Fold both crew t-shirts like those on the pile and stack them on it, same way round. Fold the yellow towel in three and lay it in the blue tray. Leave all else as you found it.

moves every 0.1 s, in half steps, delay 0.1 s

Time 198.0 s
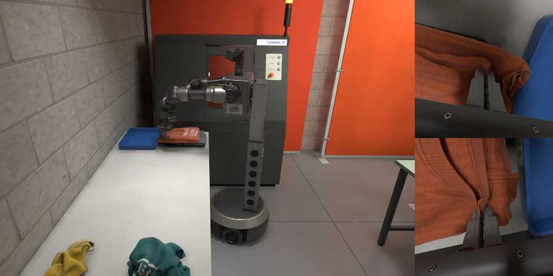C523 R419722817495600500400495499004e475624835 L417723765500600500400500500004e445619721

R506466501500500498500 L508466499
R508456500 L512456500e498458490
R514448499 L516446499498500500500e498452490
R518446501502502498500 L520444498
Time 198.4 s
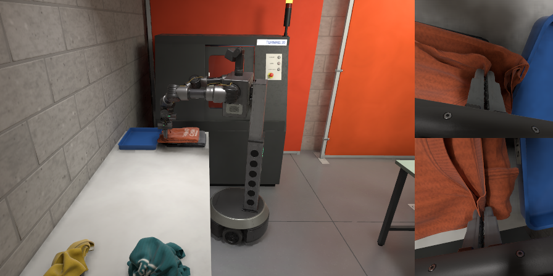C523 R420716817496600500400496499004e475620838 L418717765500600501400500500003e444614719

R522444500 L524444500
R522446500499500496500 L526446499
R528448499 L530448498
R533448500499500496500 L533446500
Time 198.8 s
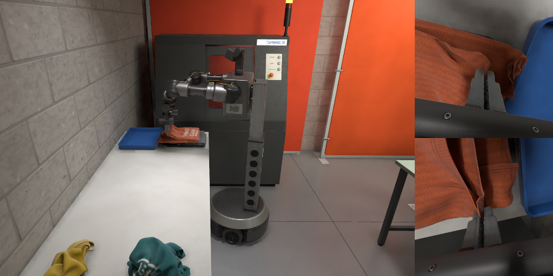C523 R423706817497600500400497500004e476611843 L423707764500600500400500500003e444606716

R536448499 L536448499
R538450499 L538450499
R540454499499500496500 L540456499
R538458499 L538460499e506466489
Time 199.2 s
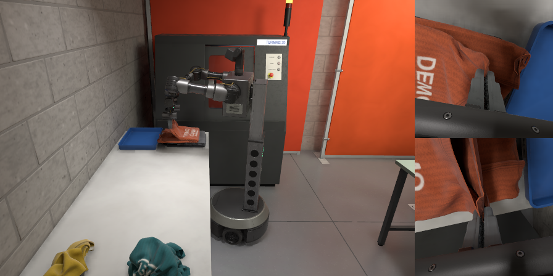C523 R430696817498600500400498500004e477603850 L429697764499600500400499500003e445599712

R535468500 L533468500e506468491
R526476499 L527476501
R516486501502500498500 L516486501
hold
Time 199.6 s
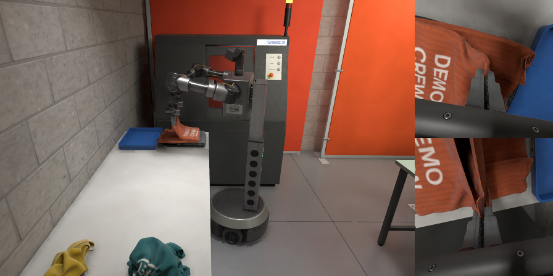C523 R436690816499600500400499500004e479598855 L435690764499600500400499500003e446593710

hold
hold
hold
hold
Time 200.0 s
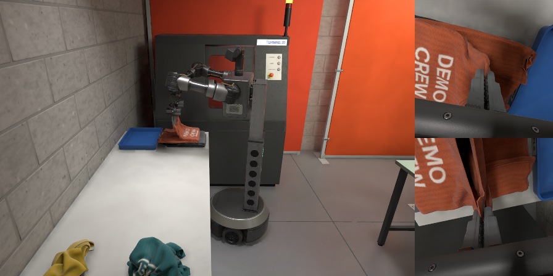C523 R437689816500600501400500500004e479597855 L436690764500600500400500500003e446593710

hold
R506492501 L506490501
R514482499 L514480501500500502500
R525468501498500502500 L527466501
